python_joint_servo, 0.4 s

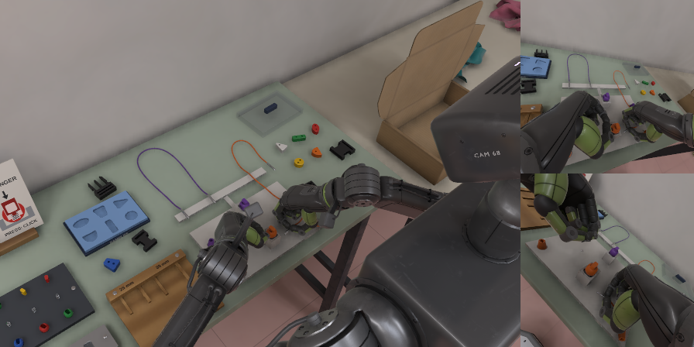R joints 15 28 -44 129 13 -81 40, 375 -57 5, 1 13 -99, 95 30 5, 0, tips 18 38 106, 19 52 108, 7 44 64, -9 41 57, -21 41 52. L joints 33 52 -61 131 33 -44 98, 374 30 74, -10 -79 -60, -99 0 16, 0, tips 18 -41 104, 19 -51 106, 7 -44 66, -10 -42 59, -22 -41 53. Torso joints 392. Base. Camera -49 461 901, 48 -47 -74, -63 -77 8
right.servo_j([0.267, 0.486, -0.766, 2.251, 0.236, -1.417, 0.705])
right.gripper.move(0.000)
right.move_thumb(0.018, 0.038, 0.106)
right.move_index(0.019, 0.052, 0.108)
right.move_middle(0.007, 0.044, 0.064)
right.move_ring(-0.009, 0.041, 0.057)
right.move_little(-0.021, 0.041, 0.052)
left.servo_j([0.576, 0.903, -1.060, 2.280, 0.581, -0.776, 1.707])
left.gripper.move(0.000)
left.move_thumb(0.018, -0.041, 0.104)
left.move_index(0.019, -0.051, 0.106)
left.move_middle(0.007, -0.044, 0.066)
left.move_ring(-0.010, -0.042, 0.059)
left.move_little(-0.022, -0.041, 0.053)
torso.move(0.392)
base.move(0.000, 0.000, 0.000)

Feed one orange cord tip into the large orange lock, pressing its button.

right.servo_j([0.287, 0.478, -0.760, 2.273, 0.250, -1.462, 0.706])
right.move_thumb(0.021, 0.059, 0.091)
right.move_index(0.024, 0.031, 0.091)
right.move_middle(0.007, 0.045, 0.062)
right.move_ring(-0.010, 0.043, 0.056)
left.move_thumb(0.018, -0.045, 0.101)
left.move_index(0.021, -0.048, 0.103)
left.move_middle(0.007, -0.045, 0.061)
left.move_ring(-0.010, -0.043, 0.056)
left.move_little(-0.022, -0.042, 0.051)
